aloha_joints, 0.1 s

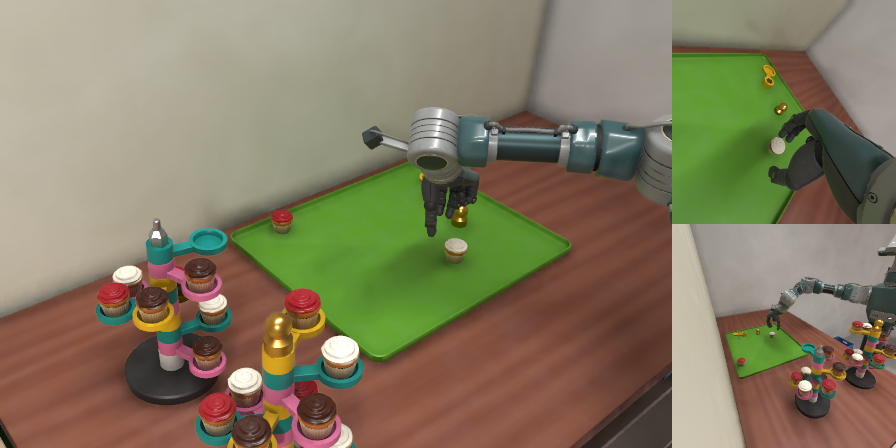R joints 109 63 -112 86 64 -98 104, 549 -472 106, -4 -1 -100, 9 -100 0, 48, tips 15 16 124, 24 78 125, 7 78 125, -10 40 66, -21 39 59. Torso joints 575. Base. Camera 181 508 778, 41 -72 -56, -85 -52 4
[1.908, 1.094, -1.962, 1.493, 1.111, -1.706, 1.808, 0.50, 0.015, 0.016, 0.124, 0.024, 0.078, 0.125, 0.007, 0.078, 0.125, -0.010, 0.040, 0.066, -0.021, 0.039, 0.059, 0.575, 0.000, 0.000, 0.000]

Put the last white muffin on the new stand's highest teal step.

[1.866, 1.124, -1.974, 1.430, 1.099, -1.695, 1.766, 0.50, 0.015, 0.016, 0.124, 0.024, 0.078, 0.125, 0.007, 0.078, 0.125, -0.010, 0.040, 0.065, -0.021, 0.040, 0.059, 0.575, 0.000, 0.000, 0.000]
